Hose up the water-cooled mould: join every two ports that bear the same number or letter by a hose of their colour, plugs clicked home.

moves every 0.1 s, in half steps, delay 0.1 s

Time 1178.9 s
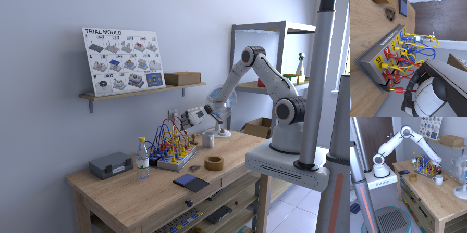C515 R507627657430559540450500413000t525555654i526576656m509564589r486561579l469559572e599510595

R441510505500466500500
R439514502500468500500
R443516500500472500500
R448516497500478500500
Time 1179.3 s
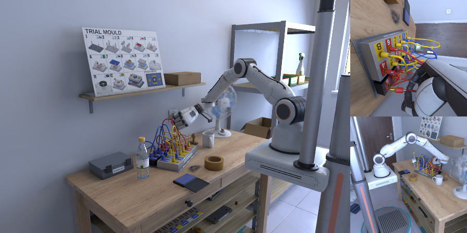C515 R494630657423560521474500403000t525555654i526576656m509564589r486561579l469559572e592525602

R459516495500484500500
R469514494500486500500
R478514494500488500500
R488508495
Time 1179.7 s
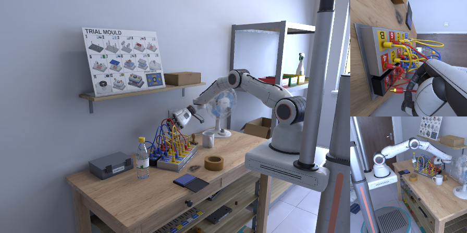C515 R486634656421561510487500401000t525555654i526576656m509564589r486561579l469559572e585539605

R496502497501500502500t502522488i504480487
Rt501517491i503483490m500501499r499501498l500501499
R502496499t501513494i503487493m500501498
Rt500511495i501489494
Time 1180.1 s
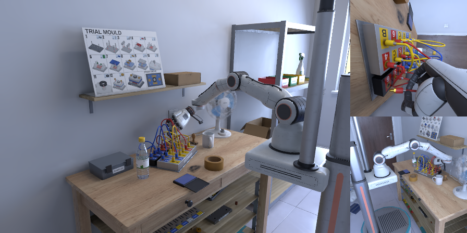C515 R484635655421560509488500401000t526555654i528577657m509564588r485561578l469560571e584542606

Rm499500500r500501500
R499502498498500501500m500500501l501499501
R494510497494498501500r500500501
R491516496490498503500
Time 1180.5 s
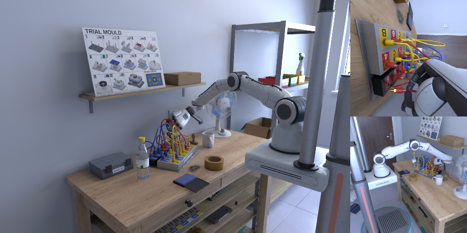C515 R484635655420560509488499401000t525555655i527577657m509565588r485562578l468560571e584543606

R488514495489498504500i502489494m500499501
R491508496487498505500
R493504492487496505500
R495500491487496505500t501513494i502487493
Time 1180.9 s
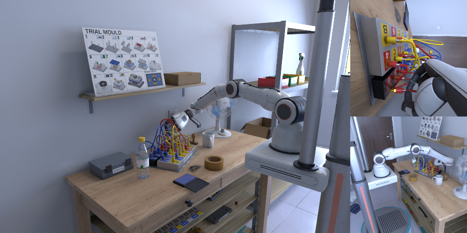C515 R482638654419558501491489401000t525555655i527577657m509564589r485561579l469559572e583553608

R495498491486498503500t501516492i502484491
R499498494490498503500t502518491i504482490
Rt501520489i501480488
R501498497498500501500t500518490i498483489
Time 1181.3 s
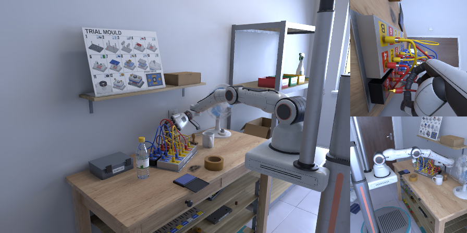C515 R481638653418556495493481402000t526555655i528576657m509564589r485561579l469559572e583562608

Rt501514493i502487492m500501499r500501499
Rt501511495i502489495
hold
R503498496i502489494m500500501
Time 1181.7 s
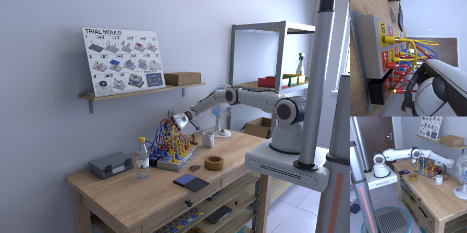C515 R481638652418556495493481402000t525555655i526576657m509565588r486562579l469559572e583563609

R504500495
R504502495
R503506496
R504506498
